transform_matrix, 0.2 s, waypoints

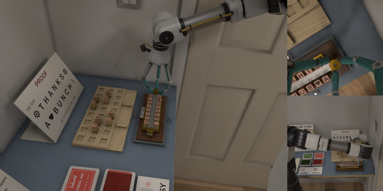R 466 -468 57, 0 0 -100, -62 -78 0, 27, tips 0 -21 199, 17 10 199, -17 11 199. Base. Camera 138 265 691, 36 -68 -64, -86 -50 5
matrix: 0.783 -0.622 -0.002 0.466 -0.622 -0.783 0.000 -0.468 -0.002 0.001 -1.000 0.057; gripper: 0.027; thumb: 0.000 -0.021 0.199; index: 0.017 0.010 0.199; middle: -0.017 0.011 0.199
base: 0.000 0.000 0.000

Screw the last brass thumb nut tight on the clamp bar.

matrix: 0.984 -0.179 0.003 0.467 -0.179 -0.984 0.002 -0.468 0.003 -0.002 -1.000 0.064; gripper: 0.030; thumb: 0.000 -0.022 0.199; index: 0.019 0.011 0.199; middle: -0.019 0.011 0.199
